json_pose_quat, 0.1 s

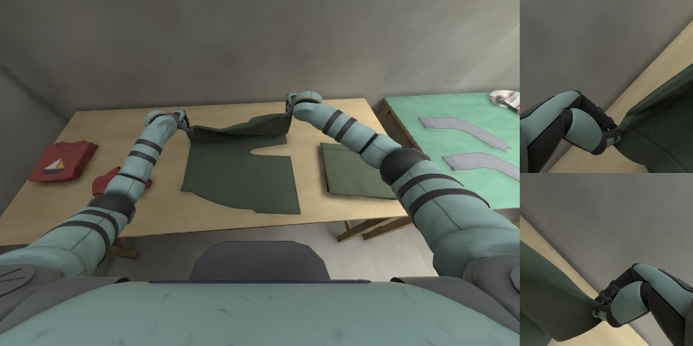R 664 -116 190, 34 2 -94, 94 7 34, 0, tips 13 26 104, 18 38 104, 3 40 106. L 652 315 123, 30 2 -95, -95 -7 -30, 0, tips 14 -27 103, 18 -38 104, 3 -35 104. Base. Head 0 56. Camera 84 0 656, 52 0 -85, 0 -100 0
{"right": {"position": [0.664, -0.116, 0.190], "rotation": [0.117, 0.671, 0.722, 0.126], "gripper": 0.000, "thumb": [0.013, 0.026, 0.104], "index": [0.018, 0.038, 0.104], "middle": [0.003, 0.040, 0.106]}, "left": {"position": [0.652, 0.315, 0.123], "rotation": [0.111, -0.725, 0.672, -0.103], "gripper": 0.000, "thumb": [0.014, -0.027, 0.103], "index": [0.018, -0.038, 0.104], "middle": [0.003, -0.035, 0.104]}, "base": [0.000, 0.000, 0.000], "head": [0.000, 0.978]}

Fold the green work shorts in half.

{"right": {"position": [0.666, -0.116, 0.189], "rotation": [0.118, 0.670, 0.722, 0.126], "thumb": [0.017, 0.061, 0.086], "index": [0.014, 0.016, 0.090], "middle": [0.005, 0.026, 0.098]}, "left": {"position": [0.653, 0.316, 0.123], "thumb": [0.017, -0.059, 0.087], "index": [0.014, -0.017, 0.090], "middle": [0.005, -0.027, 0.098]}, "base": [-0.009, 0.000, 0.000], "head": [0.002, 0.979]}
